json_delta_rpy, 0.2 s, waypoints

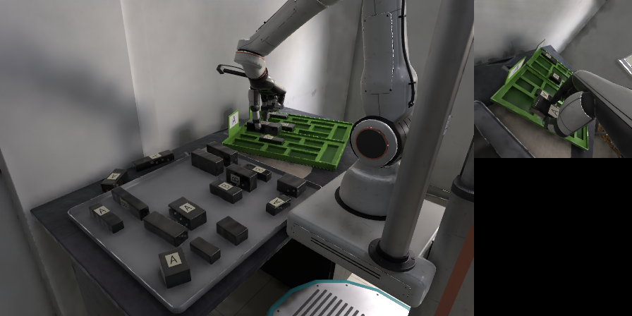R 536 -128 131, -5 1 -100, 29 -96 -2, 22, tips 21 36 176, 21 96 178, 9 64 89, -15 61 80, -31 59 72. Camera -193 732 573, 62 -63 -46, -71 -70 0

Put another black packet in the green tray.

{"arm": {"position": {"x": 7.3, "y": -64.8, "z": -15.5}, "rotation": {"roll": -1.0, "pitch": -0.5, "yaw": 0.8}, "grip": 0.06, "thumb": {"thumb_x": 2.9, "thumb_y": 29.4, "thumb_z": -8.5}, "index": {"index_x": 4.8, "index_y": -29.3, "index_z": -9.4}, "middle": {"middle_x": 0.0, "middle_y": 0.1, "middle_z": 0.0}, "ring": {"ring_x": -0.3, "ring_y": 0.5, "ring_z": -0.3}, "little": {"little_x": 0.8, "little_y": -0.3, "little_z": 0.4}}}
